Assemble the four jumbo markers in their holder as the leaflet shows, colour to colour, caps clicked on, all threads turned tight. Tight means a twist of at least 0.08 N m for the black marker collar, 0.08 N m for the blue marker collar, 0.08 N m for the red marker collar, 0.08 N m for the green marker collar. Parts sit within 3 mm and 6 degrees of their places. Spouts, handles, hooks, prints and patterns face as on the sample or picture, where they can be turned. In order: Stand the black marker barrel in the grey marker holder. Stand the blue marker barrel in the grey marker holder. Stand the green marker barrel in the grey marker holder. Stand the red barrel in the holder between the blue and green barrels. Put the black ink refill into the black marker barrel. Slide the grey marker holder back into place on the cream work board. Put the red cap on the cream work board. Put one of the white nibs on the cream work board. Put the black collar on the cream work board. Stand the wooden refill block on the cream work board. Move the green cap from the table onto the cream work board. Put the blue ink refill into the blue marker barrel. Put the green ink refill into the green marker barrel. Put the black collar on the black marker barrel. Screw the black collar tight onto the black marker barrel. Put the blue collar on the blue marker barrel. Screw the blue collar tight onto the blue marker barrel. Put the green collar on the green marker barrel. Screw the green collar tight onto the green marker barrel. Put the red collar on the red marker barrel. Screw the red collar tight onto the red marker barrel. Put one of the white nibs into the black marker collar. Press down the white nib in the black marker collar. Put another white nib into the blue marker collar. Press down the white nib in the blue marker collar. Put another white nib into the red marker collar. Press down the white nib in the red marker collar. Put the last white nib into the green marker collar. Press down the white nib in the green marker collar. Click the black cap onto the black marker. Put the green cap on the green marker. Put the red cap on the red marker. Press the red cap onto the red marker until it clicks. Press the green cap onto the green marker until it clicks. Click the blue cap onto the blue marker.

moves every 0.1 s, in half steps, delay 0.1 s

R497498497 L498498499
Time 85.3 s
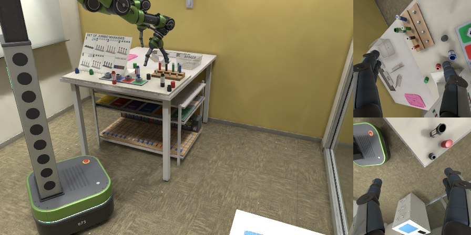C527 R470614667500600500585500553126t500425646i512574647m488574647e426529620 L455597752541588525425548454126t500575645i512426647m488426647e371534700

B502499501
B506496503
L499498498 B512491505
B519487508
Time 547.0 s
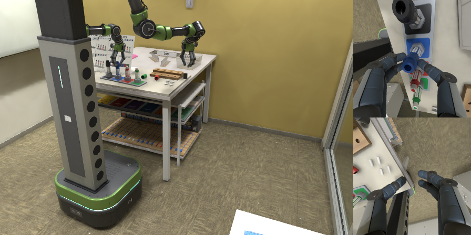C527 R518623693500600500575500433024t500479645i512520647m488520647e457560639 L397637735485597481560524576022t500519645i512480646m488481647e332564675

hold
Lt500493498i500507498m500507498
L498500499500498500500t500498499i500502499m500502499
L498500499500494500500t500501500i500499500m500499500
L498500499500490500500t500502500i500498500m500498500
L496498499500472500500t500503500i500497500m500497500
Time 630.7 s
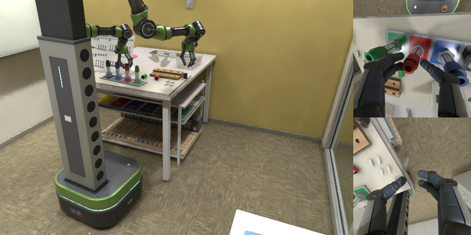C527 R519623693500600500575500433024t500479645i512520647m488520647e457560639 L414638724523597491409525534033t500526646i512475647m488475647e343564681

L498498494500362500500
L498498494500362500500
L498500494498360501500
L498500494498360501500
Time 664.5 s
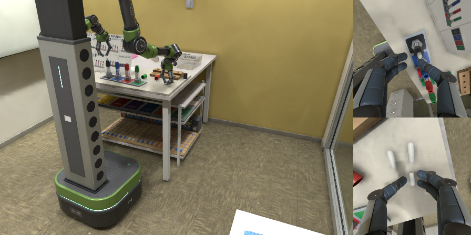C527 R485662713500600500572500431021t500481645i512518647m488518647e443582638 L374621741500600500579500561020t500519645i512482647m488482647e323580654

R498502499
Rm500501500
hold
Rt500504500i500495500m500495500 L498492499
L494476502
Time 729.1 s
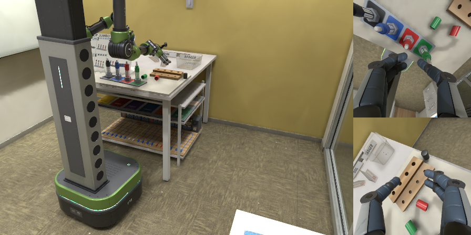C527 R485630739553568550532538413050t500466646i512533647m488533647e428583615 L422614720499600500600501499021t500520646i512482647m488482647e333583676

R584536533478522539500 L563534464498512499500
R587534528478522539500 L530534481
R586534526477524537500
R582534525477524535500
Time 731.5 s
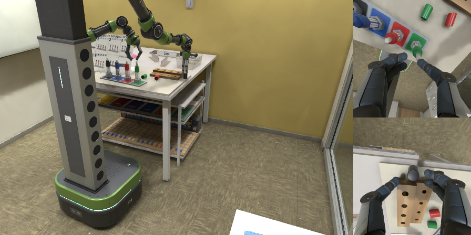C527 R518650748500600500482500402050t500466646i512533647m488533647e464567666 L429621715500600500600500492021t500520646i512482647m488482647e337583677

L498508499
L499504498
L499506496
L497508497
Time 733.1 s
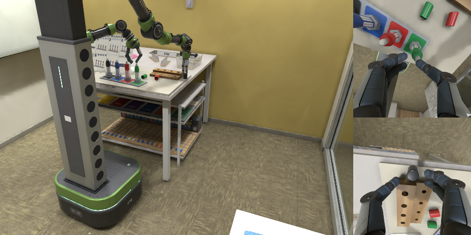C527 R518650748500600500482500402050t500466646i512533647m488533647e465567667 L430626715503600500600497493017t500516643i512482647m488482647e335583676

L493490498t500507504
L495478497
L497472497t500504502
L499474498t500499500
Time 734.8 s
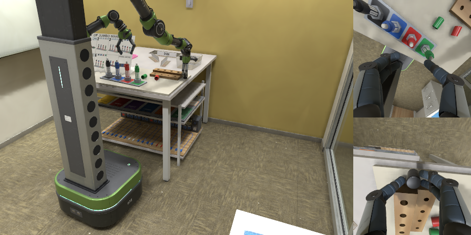C527 R518658748500600500482500402028t500477646i512521647m488524647e467564670 L414612720500600500600500504050t500534646i512467647m488467647e330583673

R498500499t500506500i500493500m500494500 L369496542501484502500
Rt500503499i500497499m500498500 L369500542501484502500
Rt500515493i500488495m500489496 L369502544501484502500
Rt500526487i500479491m500481492 L369506544501484502500
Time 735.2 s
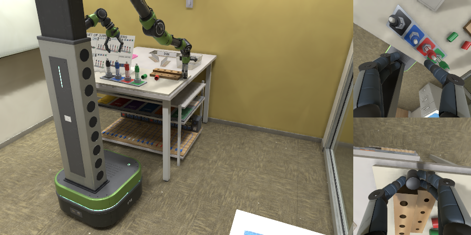C527 R518658748500600500482500402023t500480646i512518648m488521647e467564670 L392611728501600500599499514050t500534646i512467647m488467647e323582664

Rt500532483i500474488m500475489 L369508544501486502500
Rt500530484 L369510542502486501500
R499486498500498500500t500529485 L369510542502486501500
R498468499t500528485i500474488m500475489 L369510542501486502500
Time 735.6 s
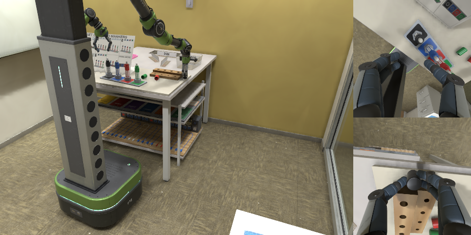C527 R518658748500600500482500402019t500483644i512517647m488520647e467564670 L371612736501600500597499522050t500534646i512467647m488467647e325581655

R493440498500494500500 L369512544501486502500
R485416498500490500500 L367512545501486502500
R470396496498484501500 L367512545501486502500
R451384495498482501500 L367512545501486502500
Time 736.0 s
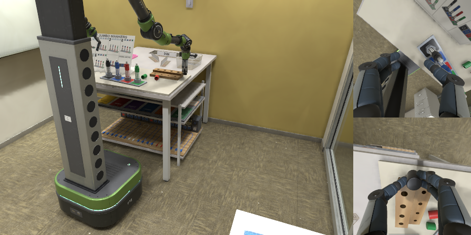C527 R517649748500600500486500401019t500483644i512517647m488520647e464567666 L350614743501600500595499530050t500534646i512467647m488467647e333581654

R428384495498478501500 L367512545501486502500
R411392493498476501500 L367512545501486502500
R395406494498476501500 L369510542501488502500
R384418494498476501500 L374508541501488502500
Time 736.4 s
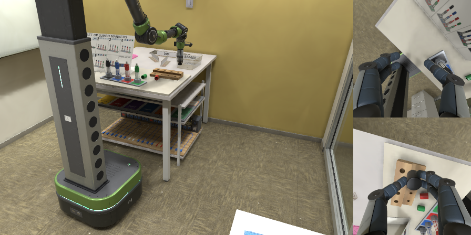C527 R506631748501600499498499400019t500483644i512517647m488520647e457573660 L329616751501600500593499538050t500534646i512467647m488467647e337582663

R376432495498476501500 L392504536499490502500
R372442494498476501500 L414502528499490502500
R367452491498476501500 L443500518
R363458492499476502500
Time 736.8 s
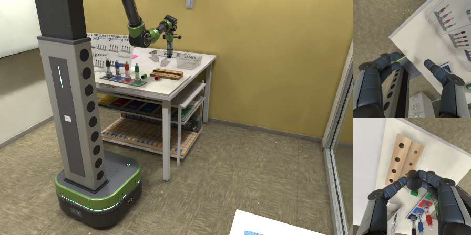C527 R486619748501600499511498401019t500483644i512517647m488520647e448577656 L312617757500600500590500543050t500534646i512467647m488467647e334583675

R362466490499476502500
R362472490498476501500
R361478493498476501500
R359482493498476501500
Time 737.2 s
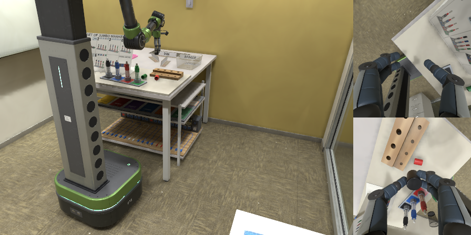C527 R463614747502600498525498403019t500483644i512517647m488520647e441579652 L310617758500600500590500544050t500534646i512467647m488467647e333583677

R359486493499476502500t500527486m500474488
R361490491498476501500
R361492491498478501500
R359494491498478501500
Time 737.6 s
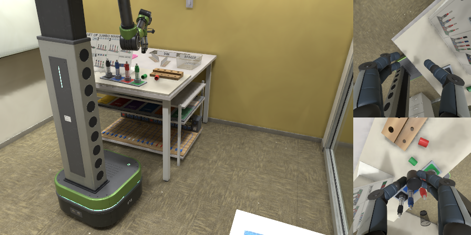C527 R440612747502600497538496408019t500483644i512517647m488520647e435580650 L310617758500600500590500544050t500534646i512467647m488467647e333583677

R359500491498476501500
R359502491498476501500
R359506493498474501500
R361508493499474502500
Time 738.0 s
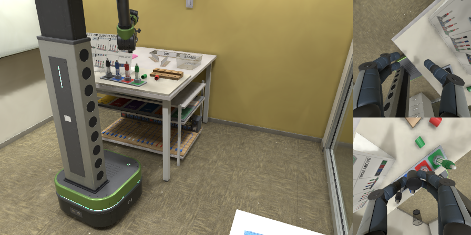C527 R416612746503600496550495413019t500483644i512517647m488520647e430580650 L310617758500600500590500544050t500534646i512467647m488467647e333583677

R361512491501474502500
R361516491500472500500
R367522491500470500500
R375526491498468501500
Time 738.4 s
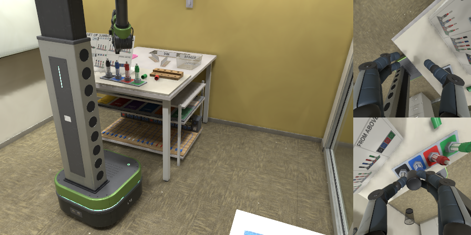C527 R393614746504600496562494422019t500483644i512517647m488520647e425579652 L310617758500600500590500544050t500534646i512467647m488467647e333583677

R402528492498470501500
R436526495500474500500
R468520496
R487512497501492502500
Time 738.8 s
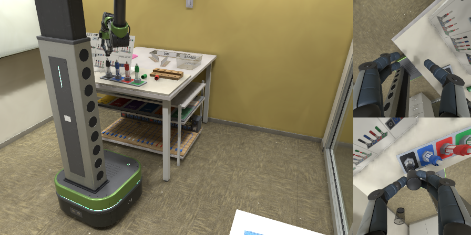C527 R378619745505600496574493433019t500483644i512517647m488520647e419577656 L309617758500600500590500544050t500534646i512467647m488467647e333583677

R497504497
hold
Rt500527487i500474487
hold
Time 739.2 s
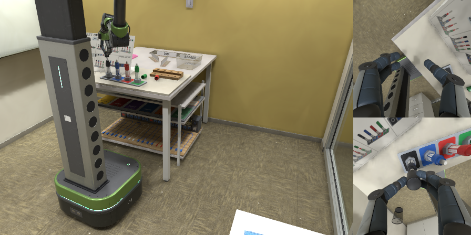C527 R377620745505600496576494435019t500483644i512517647m488520647e419577656 L310617758500600500590500544050t500534646i512467647m488467647e333583677

hold
hold
R503498497
L503498497
hold
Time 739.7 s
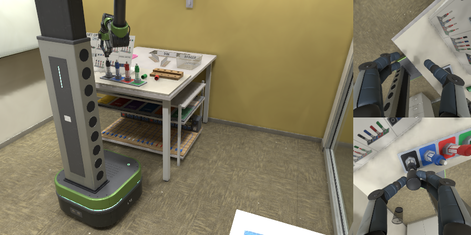C527 R377620745505600496576494435019t500482644i512517646m488520646e419577656 L310617758500600500590500544050t500534646i512467647m488467647e333583677

hold
hold
R501504498504500499500
R503510497506500500500
R503522497
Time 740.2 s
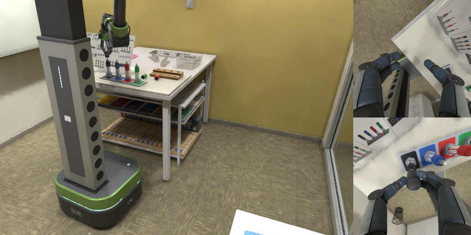C527 R377620745505600497576494435019t500482644i512517646m488520646e419577656 L310617758500600500590500544050t500534646i512467647m488467647e333583677

R501532498
R501536496
R501536498
R501530498
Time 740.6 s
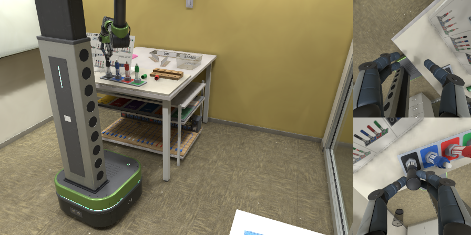C527 R377625745505600499576496435019t500482644i512517646m488520646e420578654 L310617758500600500590500544050t500534646i512467647m488467647e333583677

R501526498
R501522496
R503524495
R504526493
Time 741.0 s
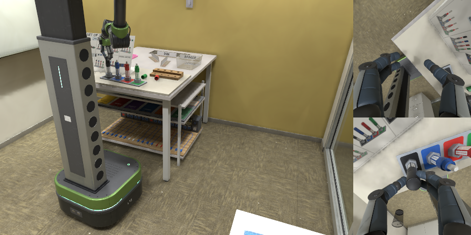C527 R377629745504600499576496435019t500482644i512517646m488520646e420578654 L310617758500600500590500544050t500534646i512467647m488467647e333583677

R504532493
R504532493t500529484i500476489m500476490
R504528493
R504516493 L500498500
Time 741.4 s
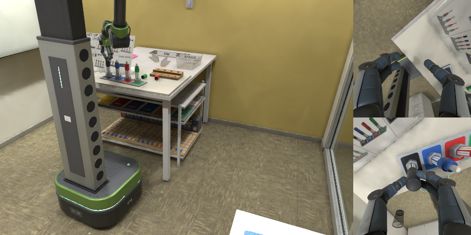C527 R377630745504600500576497435019t500483644i512517646m488520645e420578654 L310617758500600500590500544050t500534646i512467647m488467647e333583677

R502504493
R501494496
R501486496
R501486498
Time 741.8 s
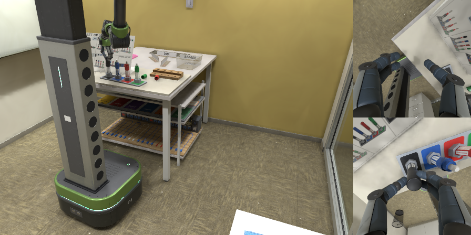C527 R377630745505600499576496435019t500483643i512517646m488521646e420578654 L310617758500600500590500544050t500534646i512467647m488467647e333583677

hold
hold
hold
hold
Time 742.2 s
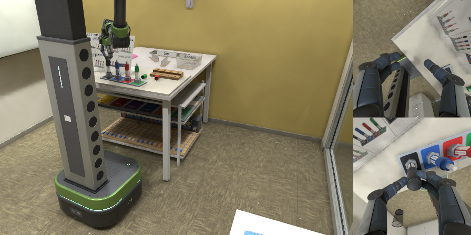C527 R378628745505600499576496435019t500483643i512518646m488521646e420578654 L310617758500600500590500544050t500534646i512467647m488467647e333583677

hold
R499502498
R499506498
R499506498
hold
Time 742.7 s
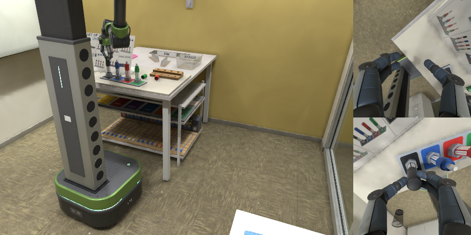C527 R377629745505600499576496435019t500483643i512518646m488521646e420578654 L310617758500600500590500544050t500534646i512467647m488467647e333583677

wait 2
Rt500515494i500487495m500487496
Rt500500499i500499500m500499500
Rt500499500i500501500m500501500
Rt500498500i500502500m500503500
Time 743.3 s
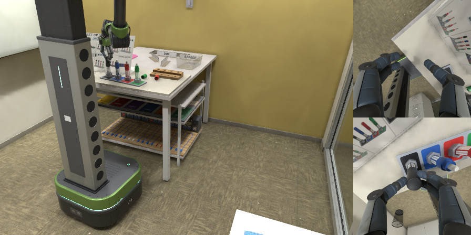C527 R377629745505600499576496435022t500481644i512519647m488521646e420578654 L310617758500600500590500544050t500534646i512467647m488467647e333583677

Rt500498500i500504500m500504500
Rt500492501i500509500m500508500
Rt500490501i500511500m500508500
Rt500492501i500507500m500504500
Ri500503500
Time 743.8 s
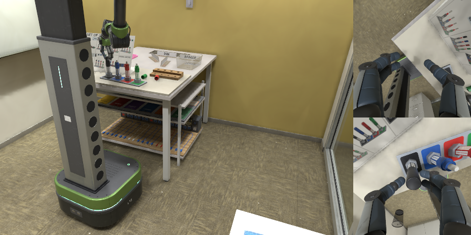C527 R377629745505600499576496435036t500475644i512526647m488529647e420578654 L310617758500600500590500544050t500534646i512467647m488467647e333583677

Rt500498501m500499500
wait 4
R501490498
R501476498
R501460498
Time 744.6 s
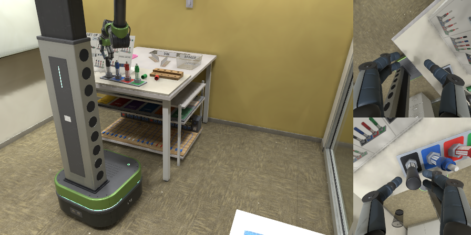C527 R377629745505600499576496435042t500470646i512529647m488529647e420578654 L310617758500600500590500544050t500534646i512467647m488467647e333583677

R501448498
R501452498
R499468498
hold
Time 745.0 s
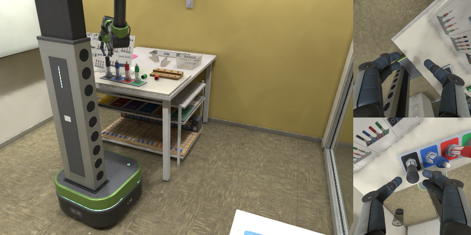C527 R378622745505600499576496435042t500470646i512529647m488529647e420578655 L310617758500600500590500544050t500534646i512467647m488467647e333583677

hold
hold
hold
R518484499501500498500
R538474502503500497500
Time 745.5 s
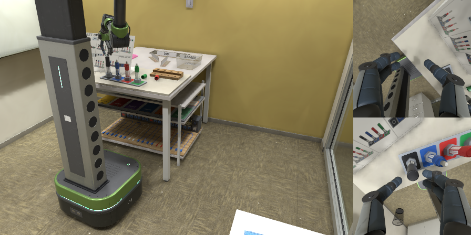C527 R377621745505600499576496435042t500470646i512529647m488529647e420578655 L310617758500600500590500544050t500534646i512467647m488467647e333583677

R570476506503498497500
R595492507502494499500
R614516508502490501500
R624540505502486506500
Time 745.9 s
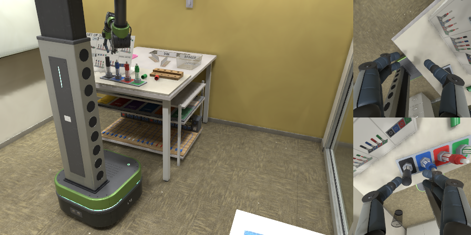C527 R386618746506600500576496436042t500470646i512529647m488529647e422578654 L310617758500600500590500544050t500534646i512467647m488467647e333583677

R622558500502486508500
R622566498503486510500
R620572492505488509500
R622570491507488509500
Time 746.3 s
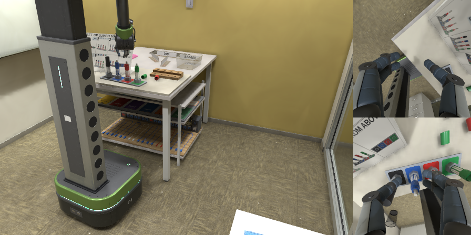C527 R406626747502600501581499442042t500470646i512529647m488529647e429580650 L310617758500600500590500544050t500534646i512467647m488467647e333583677

R623568487505488505500
R623564489504486501500
R616562491499484498500
R606562494496482495500
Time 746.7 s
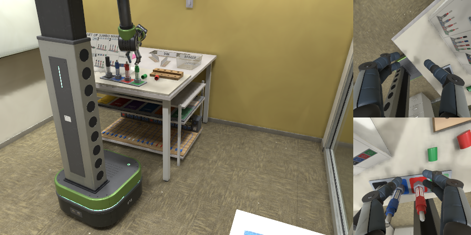C527 R426637745498600504585504448042t500470646i512529647m488529647e434581647 L310617758500600500590500544050t500534646i512467647m488467647e333583677

R581558494492484494500
R554550493493486496500
R530532496
hold
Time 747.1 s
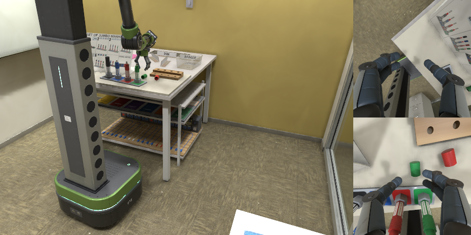C527 R441647744500600501590501456042t500470646i512529647m488529647e438579652 L310617758500600500590500544050t500534646i512467647m488467647e333583677

hold
hold
hold
R499514498
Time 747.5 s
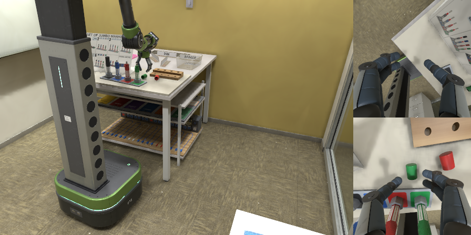C527 R443649744500600500591500457042t500470646i512529647m488529647e438579653 L310617758500600500590500544050t500534646i512467647m488467647e333583677

R499530498
R499546496
R499554496
R499552496
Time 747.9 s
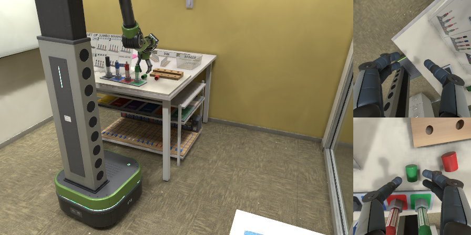C527 R442653744500600500590500457042t500470646i512529647m488529647e439578654 L310617758500600500590500544050t500534646i512467647m488467647e333583677

R499542498
R501526498
hold
hold
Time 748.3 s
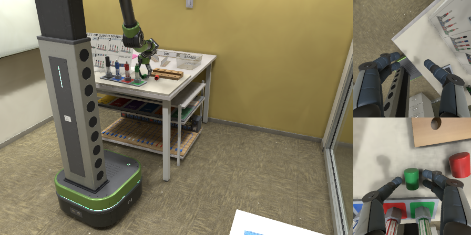C527 R442661744500600500590500457042t500470646i512529647m488529647e439578656 L310617758500600500590500544050t500534646i512467647m488467647e333583677

hold
hold
R499498498t500505500i500495500m500495500
hold
Rt500505500i500495500m500495500
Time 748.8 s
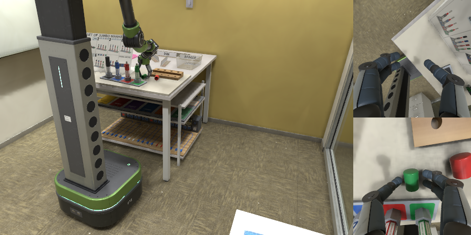C527 R442661744500600500590500457041t500471646i512529647m488529647e439578656 L310617758500600500590500544050t500534646i512467647m488467647e333583677

Rt500505500i500495500m500495500
Rt500505500i500495500m500495500
Rt500505500i500495500m500495500
Rt500503500i500495500m500495500
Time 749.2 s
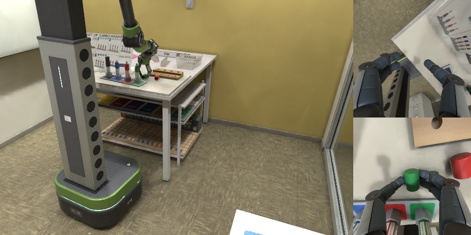C527 R442661744500600500590500457029t500477646i512523647m488523647e439578656 L310617758500600500590500544050t500534646i512467647m488467647e333583677

Rt500503499i500498499m500498499
Rt500508497i500494498m500495498
Rt500513495i500491497m500492497
R499490498502502499500t500514495i500490497m500491497
R501472498504500499500m500490497
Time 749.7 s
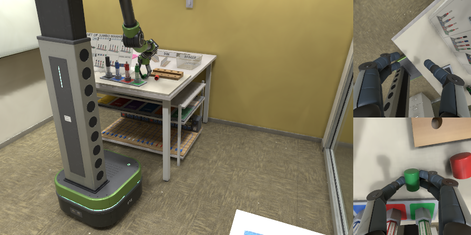C527 R442661744500600500590500457025t500479645i512521647m488521646e439578656 L310617758500600500590500544050t500534646i512467647m488467647e333583677

R503456495513500494500i500489497
R506442490526498489500t500512496
R510436483541498484500
R514432475555498483500
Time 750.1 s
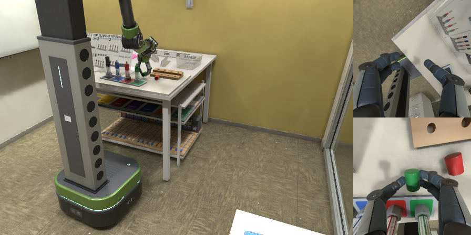C527 R443656743503600506590500457024t500480645i512521647m488521646e438580651 L310617758500600500590500544050t500534646i512467647m488467647e333583677

R517432470564500483500
R517436470568502483500
R513438472567504481500
R507440473566506478500
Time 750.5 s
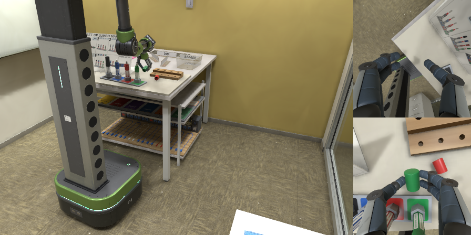C527 R445645740512592538591505459024t500480645i512521647m488521646e433583629 L310617758500600500590500544050t500534646i512467647m488467647e333583677

R497438474565510474500
R488436470564512470500
R477434463561516467500
R466434453558518463500
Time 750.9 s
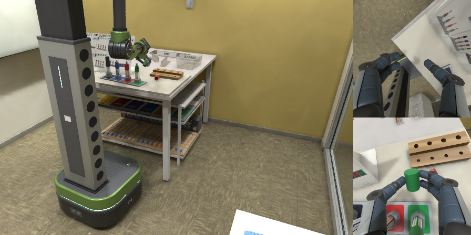C527 R445634737526570567590507457024t500480645i512521647m488521646e428582609 L310617758500600500590500544050t500534646i512467647m488467647e333583677

R457434443555520460500
R450442431553520458500
R451460418553520458500
R455480411551520461500
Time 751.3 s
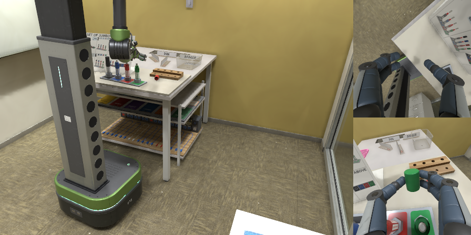C527 R439623730546539580586502449024t500480645i512521647m488521646e433578593 L310617758500600500590500544050t500534646i512467647m488467647e333583677

R466500414547518466500
R478514427536516473500
R492520448524512483500
R498514471
